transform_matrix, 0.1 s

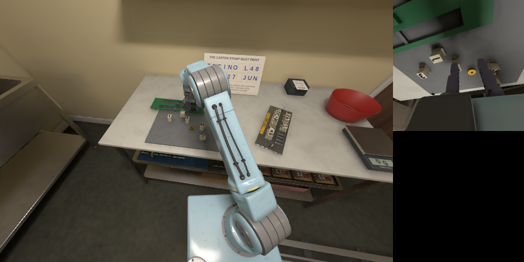R 650 193 892, 0 0 -100, -25 -97 0, 33. Base. Camera 16 182 1450, 63 -2 -78, -4 -100 0
matrix: 0.969 -0.247 -0.002 0.650 -0.247 -0.969 0.001 0.193 -0.002 0.000 -1.000 0.892; gripper: 0.033
base: 0.000 0.000 0.000

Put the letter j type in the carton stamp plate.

matrix: 0.979 -0.204 -0.002 0.661 -0.204 -0.979 0.009 0.240 -0.004 -0.009 -1.000 0.887
